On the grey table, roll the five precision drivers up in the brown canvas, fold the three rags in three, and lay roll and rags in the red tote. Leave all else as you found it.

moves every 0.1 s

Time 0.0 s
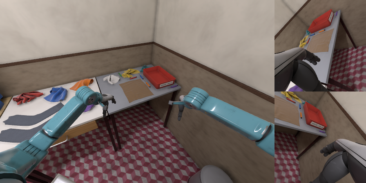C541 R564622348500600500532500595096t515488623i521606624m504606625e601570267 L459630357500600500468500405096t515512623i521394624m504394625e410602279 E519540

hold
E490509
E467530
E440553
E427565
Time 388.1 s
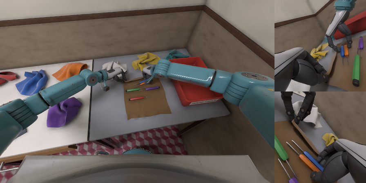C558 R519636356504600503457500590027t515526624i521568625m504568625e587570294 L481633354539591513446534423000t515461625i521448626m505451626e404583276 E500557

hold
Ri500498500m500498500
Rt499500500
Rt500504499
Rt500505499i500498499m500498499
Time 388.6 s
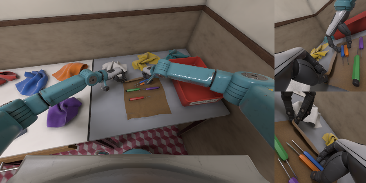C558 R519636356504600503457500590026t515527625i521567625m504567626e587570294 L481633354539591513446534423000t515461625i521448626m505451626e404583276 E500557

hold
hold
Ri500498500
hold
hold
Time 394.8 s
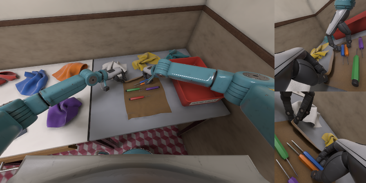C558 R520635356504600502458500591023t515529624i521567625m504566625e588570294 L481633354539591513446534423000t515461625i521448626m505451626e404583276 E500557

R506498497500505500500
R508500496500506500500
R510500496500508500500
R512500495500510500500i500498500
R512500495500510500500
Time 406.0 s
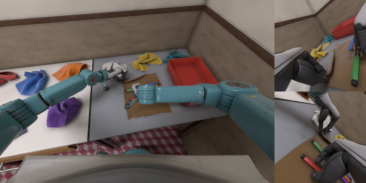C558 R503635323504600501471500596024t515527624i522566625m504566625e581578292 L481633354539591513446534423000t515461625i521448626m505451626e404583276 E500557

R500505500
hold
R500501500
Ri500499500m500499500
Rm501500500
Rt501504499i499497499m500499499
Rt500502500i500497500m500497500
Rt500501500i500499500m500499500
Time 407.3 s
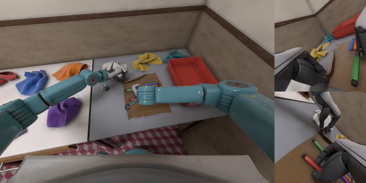C558 R503636323504600501471500596017t515531624i521562625m504563625e581577292 L481633354539591513446534423000t515461625i521448626m505451626e404583276 E500557

Rt500499500i499500500
Rt500503500i500498500m500498500
Rt500502500i500498500
Ri500499500m500499500
Rt500498500
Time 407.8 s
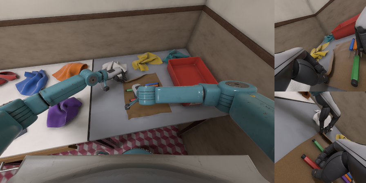C558 R503636323504600501471500596013t515533624i521560625m504562625e581577292 L481633354539591513446534423000t515461625i521448626m505451626e404583276 E500557

Rt500499500
Rt500504499i500497499m500499499
Rt501508498i500495498m500498499
Rm500498499
Rt500503500i500498500
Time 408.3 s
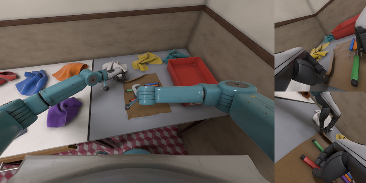C558 R503636323504600501471500596009t516536623i521558624m504561624e581577292 L481633354539591513446534423000t515461625i521448626m505451626e404583276 E500557

hold
Rm500500501
Rt500503499i500497499m500499500
hold
Rt501504499m500498500
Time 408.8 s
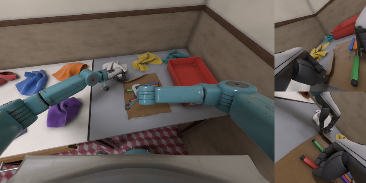C558 R503636323504600501471500596008t515536623i521558624m504560624e581577292 L481633354539591513446534423000t515461625i521448626m505451626e404583276 E500557

hold
hold
hold
hold
hold
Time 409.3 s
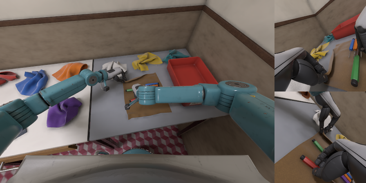C558 R503636323504600501471500596008t515536624i521558624m504559625e581577292 L481633354539591513446534423000t515461625i521448626m505451626e404583276 E500557

hold
hold
R500497500
R500493500
R499489503499501500500i500497500
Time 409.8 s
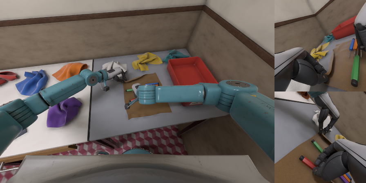C558 R503634323504600501472501596004t516538623i521556624m504559625e581577292 L481633354539591513446534423000t515461625i521448626m505451626e404583276 E500557

R498488505498502500500i500498500
R496489508496503499500t500502500i500498500m500499500
R495492512494503498500t499497502i500501501m500499501
R495494515493503498500t499500502i500499502m500496501
R495497516494503499500t499501501i500498501
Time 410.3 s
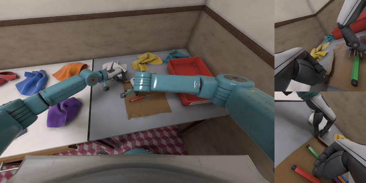C558 R501630328506600492476509597004t516538624i521556625m504557626e577574295 L481633354539591513446534423000t515461625i521448626m505451626e404583276 E500557

R494499516494503499500t499505500i500495500m500495500
R494499514495502499500t500502499i500497499m500499499
R497499507497501499500t500505499i500495499m500498499
Rt501509497i499493498m500497499
R500500500t501510497i499493498
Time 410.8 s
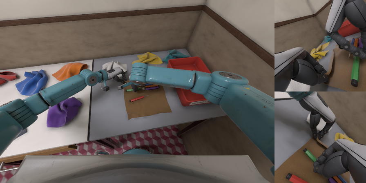C558 R499629333507599485479516596000t515542624i521551626m504552625e572572297 L481633354539591513446534423000t515461625i521448626m505451626e404583276 E500557

Rt501504499i500497499m500499500
Rt501503499i500497499
R501500499
R502500496502499501500t501501500i500499499m500501500
R503500492503497502500t501498500i500503500m500503500
R504500489504496503500t501492501i500510501m500508501
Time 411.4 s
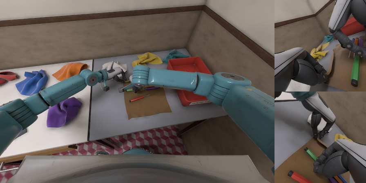C558 R500629331505599488476513596000t515541624i521553626m504553625e574573296 L481633354539591513446534423000t515461625i521448626m505451626e404583276 E500557

R505500487506496504500t500496500i500504499m500504500
R505501485507495504500t500492500i500507499m500507500
R505502485507494504500t500498500i500501499m500502500
R504504487507495503500t500493500i500507500m500507500
R504506489506496503500t500497500i500503500m500503500
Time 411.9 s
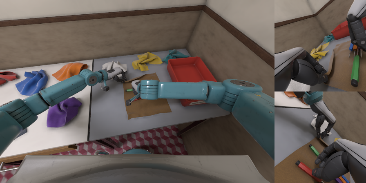C558 R502630324499600501468499595014t515533624i521562625m504562625e583576292 L481633354539591513446534423000t515461625i521448626m505451626e404583276 E500557

R503506492505496502500t500494500i500506500m500506500
R502506495504497501500
R501507497
R500507499m500501500
R500507500
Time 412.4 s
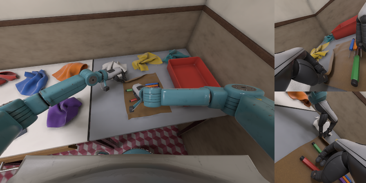C558 R503634322497600506464494593023t515528624i521566625m504566625e586579289 L481633354539591513446534423000t515461625i521448626m505451626e404583276 E500557

R500507500
R500507500
R500506500e500499500
hold
hold
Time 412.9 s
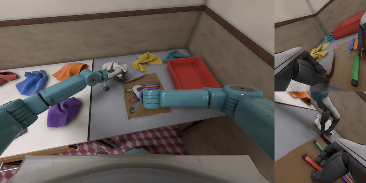C558 R503637322497600505464494593023t515528624i521566625m504566625e586579289 L481634354539591514446534423000t515461625i521448626m505451626e404583276 E500557

hold
R500501500498500501500
R500501501496500502500t500503500i500498500m500497500
R500501501i500499500m500499500
Rt501507498i500497499m500498499
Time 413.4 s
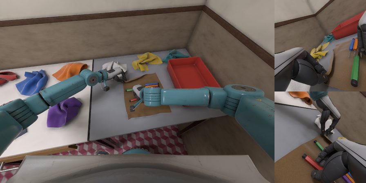C558 R503637323496600502464497593020t515530624i521565625m504565625e586579289 L481634354539591513446534423000t515461625i521448626m505451626e404583276 E500557

Rt500501500i500500501m500500501
Rt500503499i500499500m500499500
Rt500499501i500500501
Ri500498500m500498500
Rt500502500i500497500m500498500
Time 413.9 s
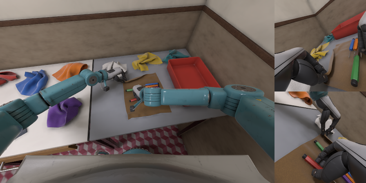C558 R503637322496600502465497593017t515532624i521564626m504564625e586579289 L481634354539591513446534423000t515461625i521448626m505451626e404583276 E500557

Rt501507498i500494498m500497499
Rt501510497i499493498m500496499
hold
Rm500497499
Rt500503499i500497499m500498499
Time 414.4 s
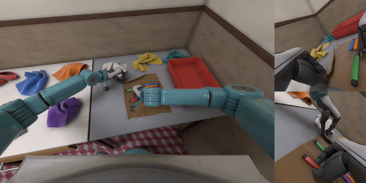C558 R503637322496600502464497593011t516535623i521561625m504561625e586579289 L481634354539591513446534423000t515461625i521448626m505451626e404583276 E500557

hold
hold
hold
hold
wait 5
R500498500
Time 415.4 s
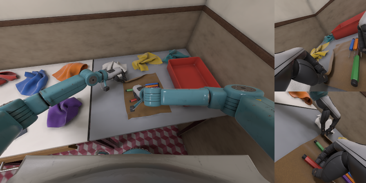C558 R503637322496600502465497593011t515534624i521560625m504561625e586579289 L481634354539591513446534423000t515461625i521448626m505451626e404583276 E500557

R500496500
R500495500
R500495500
R500494500
R500495500
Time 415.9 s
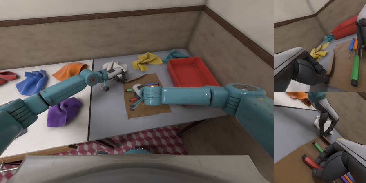C558 R503634322496600502464497593011t515534624i521560625m504561625e587578289 L481634354539591513446534423000t515461625i521448626m505451626e404583276 E500557

R500497500
hold
hold
hold
R499497503499501500500
R498494506498502499500
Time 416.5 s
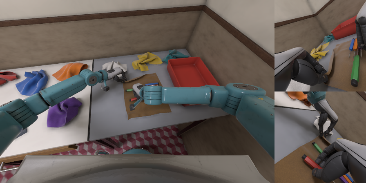C558 R503633323496600501465497594011t515534624i521560625m504561625e586578290 L481634354539591513446534423000t515461625i521448626m505451626e404583276 E500557

R497492509497503499500
R497492511496503499500
R497495513495504498500
R495497515494504498500
R494499516494504498500
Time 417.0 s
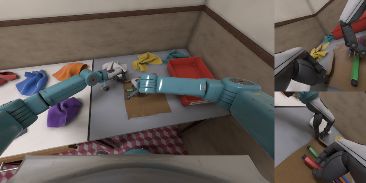C558 R501630329499600493471506596011t515534624i521560625m504561625e581575293 L481634354539591513446534423000t515461625i521448626m505451626e404583276 E500557

R494499516494504499500
R495500517494504499500e485493508
R494500517494504499500
R494500516495503498500
R494499515495503499500
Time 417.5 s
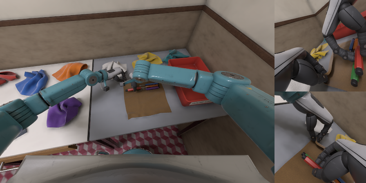C558 R498630337500598482478517596011t515534624i521560625m504561625e572572297 L481633354539591513446534423000t515461625i521448626m505451626e404583275 E500557

R495500512496502499500
R497500509497501499500
R498499505498501500500
hold
hold
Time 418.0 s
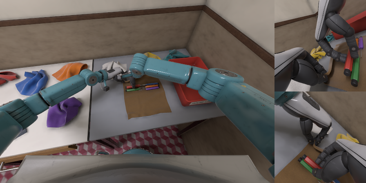C558 R496630341501597477481523595011t515534624i521560625m504561625e568570298 L481633354539591513446534423000t515461625i521448626m505451626e404583276 E500557

hold
R500502501
R499504503499500500500
R498506504498501500500
R498507504497501500500
R499507504497501500500
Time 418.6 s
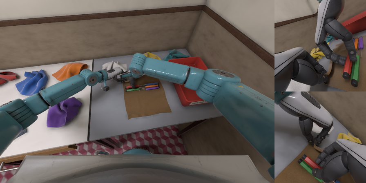C558 R496632342501597474482525595011t515534624i521560625m504561625e565571298 L481633354539591513446534423000t515461625i521448626m505451626e404583276 E500557

R498507504497501501500
R498506503498501501500
R499504502498501500500
hold
R500500501
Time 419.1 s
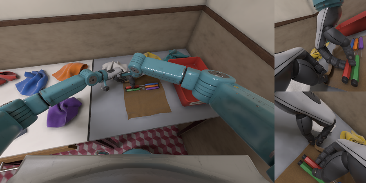C558 R495635343500595470483529594011t515534624i521560625m504561625e563571298 L481633354539591513446534423000t515461625i521448626m505451626e404583276 E500557

R500500501
hold
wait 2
Ri500498500m500499500
Rt500501500i500500501m500501500
Rt500495501i500504501m500504501
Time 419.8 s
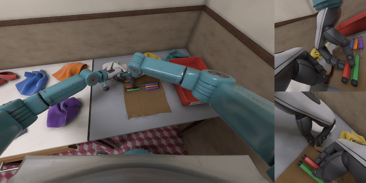C558 R495635343500596470483529594012t515534624i521561625m504561625e562571298 L481633354539591513446534423000t515461625i521448626m505451626e404583276 E500557

Rt500493501i500505500m500505500
hold
Rm500502500
Rt500499500
hold
hold
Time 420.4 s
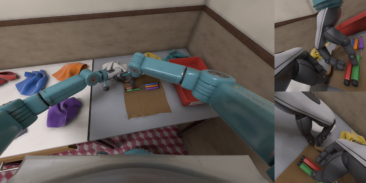C558 R495635343500596470483529594023t515528624i521566625m504566625e562571298 L481633354539591513446534423000t515461625i521448626m505451626e404583276 E500557

R500494499t500499500i500501500m500501500
R501487499t500498500i500502500m500502500
R503483501
R506483503502499500500t500497500i500502500m500502500
R513485507505497500500t500497500i500502500m500502500 L500499499501498501500
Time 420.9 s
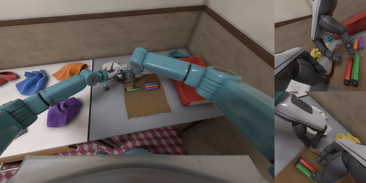C558 R496628344500596472482528594027t515526624i521568625m504568625e565569299 L481633354539591513446534423000t515461625i521448626m505451626e404583276 E500557

R521486512508496500500i500502500m500502500e525491502 L501497498502496502500
R528487517511495500500t500497500i500503500m500503500 L502496497503494503500
R530490519512495501500 L502495496504492504500
R529495519511496501500t500497500i500503500m500503500 L501494496504491505500
R526498519510496501500 L501493496505490505500
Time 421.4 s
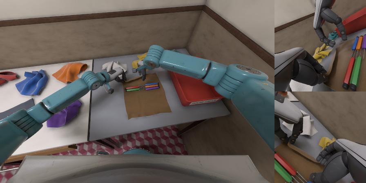C558 R511623354500600492474508596035t515522624i521572625m504572625e580566298 L482631353530592524454536418000t515461625i521448626m505451626e406590269 E500557

R523500521510496502500t500497500i500502500m500502500 L501493496506489505500
R522501522509497502500i500502500m500502500 L502493496505489505500
R520503521508498501500t500498500i500502500 L501493496505490505500
R517504520507498501500t500498500i500502500m500502500 L501494497505491504500
R513504516506499501500 L501496497504493504500
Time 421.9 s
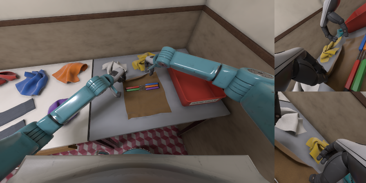C558 R521624366498600507469493595041t515519624i521575625m504575625e588567295 L482627351517592536467540415000t515461625i521448626m505451626e413599262 E500557

R510504512504499501500 L501497498502495503500
R505503507 L500498499501497502500
R501501503501500500500
hold
hold
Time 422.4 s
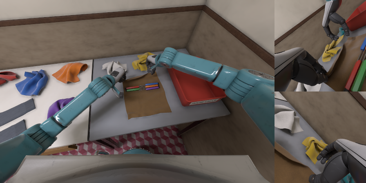C558 R523625369497599510468490594042t515518624i521575625m504575625e588568295 L482626351513591538469541414000t515461625i521448626m505451626e416601260 E500557

hold
R499501501497499499500
R497502503494499498500t500501500i500499500m500499500e491492506
R496504505493499498500
R496507505492498497500
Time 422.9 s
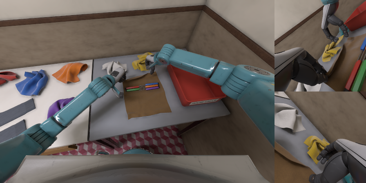C558 R522626370500600502467498594041t515519624i521575625m504575625e585566297 L482627351513591538469541414000t515461625i521448626m505451626e416601260 E500557

R497510504492498497500
R497512503493499498500
R498514502496499499500t500501500i500499500m500499500
R499515501498500499500
R500513500t501505500i500497500m500498500
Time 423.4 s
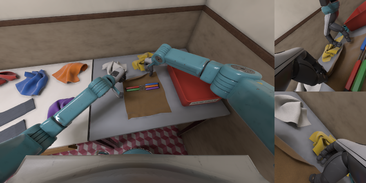C558 R521633370503600492465508593039t515520624i521574625m504574625e576567299 L482627351513591538469540414000t515461625i521448626m505451626e416601260 E500557

R500511498t500502500m500497500
R501507498t500502500m500499500
R502503497499500500500t500506499i500496499m500497499
R501500497498500499500t500504500i500496500m500496500
R501500497498500499500i500498500m500499500
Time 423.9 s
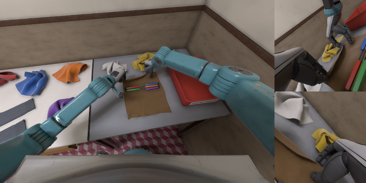C558 R522635369504599491465510593028t515526624i521568625m504569625e576568298 L482627351513591538469541414000t515461625i521448626m505451626e416601260 E500557

R501500498498500499500t500500501m500499500
R501500498t500503500i500496500m500495500
R501499498499500500500t500504500m500495500
R501499497t500505500i500495500
R501499497501500501500t500505500i500495500m500495500
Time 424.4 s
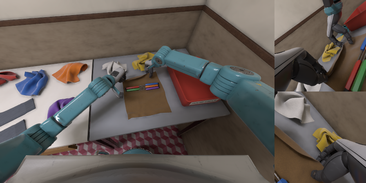C558 R522635368504599489466512593021t515529624i521565625m504565625e577568298 L482627351513591538469541414000t515461625i521448626m505451626e416601260 E500557

R501499496503500501500t500504500i500495500
R502498496505500502500t500505500i500495500m500495500
R502498496507500502500t500505500i500495500m500495500e516500496
R502498496508500503500t500505500i500495500m500495500
R501498496508500503500t500505500i500495500m500495500
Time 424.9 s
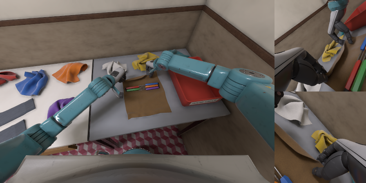C558 R523634366500600500465500594005t516537625i521556625m504557625e584568296 L482626351513591538469541414000t515461625i521448626m505451626e416601260 E500557

R501499496506500503500t500505500i500495500m500495500
R500499498505500502500t500505500i500495500m500495500
Rt499505500i500494500m500495500
Rt499507500i500493499m500495500
Ri500493498m500494500
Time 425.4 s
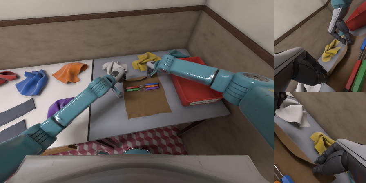C558 R523634365498600506465493594000t515540626i522552626m504551626e587570294 L482626351513591538469541414000t515461625i521448626m505451626e416601260 E500557

Rt500506498m500498499
Rt501513496i499490497m501495498
Rt502518494i498488495m501494497
Rt502519494i498488495
Rm500494497
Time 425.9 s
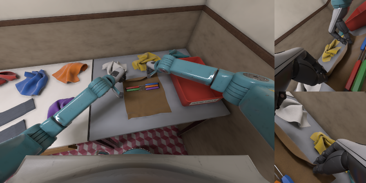C558 R523634365498600506465493594000t515540626i523552626m504549626e587570294 L482626351513591538469541414000t515461625i521448626m505451626e416601260 E500557

hold
R500500499501500500500
R501497496504500501500 L500500499501499499500
R502494494506501502500 L500499499501498499500
R502492493507502503500 L501499498502497500500
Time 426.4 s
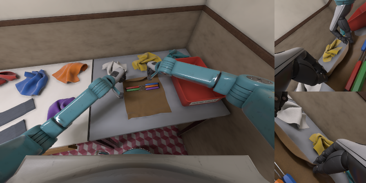C558 R523632364496599513467487593000t515541626i523552626m504549626e590571292 L482626351513591540471542414000t515461625i521448626m505451626e416602260 E500557

R502492493507502503500 L501499498
R501493493507501502500 L501499498501498499500
R501492493508501502500 L500498498502497499500
R502493490509502503500 L501498496503497499500
R503495488510502504500 L501498493504497499500
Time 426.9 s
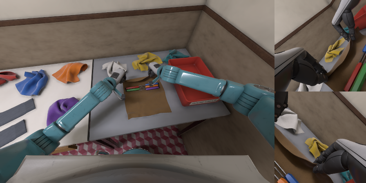C558 R524628361492596525470473592000t515541626i523552626m504549626e596575287 L482625349513589543475545414000t515461625i521448626m505451626e419604256 E500557

R502495488510501504500 L501497492505497499500
R502495487510501503500 L502497491505497499500
R503495487511502503500 L502497491504497499500e504505488
R502496487511502503500 L501498491505497499500e504505487
R502499487510502503500 L501501490506496499500e506507482
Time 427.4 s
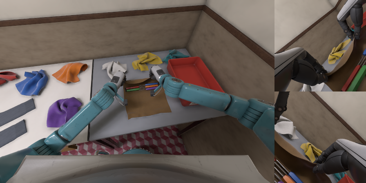C558 R525625355487589544475454585000t515541626i523552626m504549626e601583277 L483624345512585551481553417000t515461625i521448626m505451626e421607249 E500557

R502502487509501502500e505511484 L502503488507496499500e509508477
R503503487509501502500e504511484 L503504487507497499500e511508475
R502503487509501503500e503512483 L502504487507497498500
R502504486509502503500e502513482 L502505487507497498500
R502504487509502502500 L502505487507497499500
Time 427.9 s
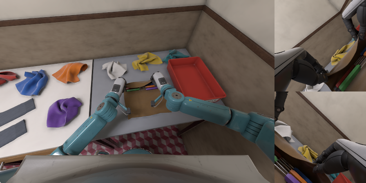C558 R526626347484579560480438576000t515541626i523552626m504549626e604589268 L484626338511577563488564424000t515461625i521448626m505451626e426611236 E500557

R502506488508501502500 L502507488506497499500
R502508490507501502500 L502509489506497499500
R502509491506501501500 L502510489506497500500e512502480
R501509491506501501500 L502510489505498500500e509501484
R502509491506501502500 L502510490505498499500e507500486
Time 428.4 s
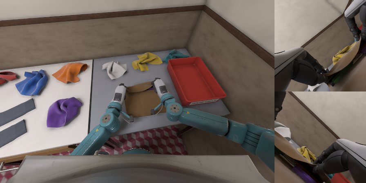C558 R527630342483570569483429568000t515541626i523552626m504548626e603594261 L485630333508570571492572431000t515461625i521448626m505451626e433613225 E500557

R502508491506501502500 L502509490505498499500e506500488
R501505495 L502505494
R500502498501500500500
hold
hold
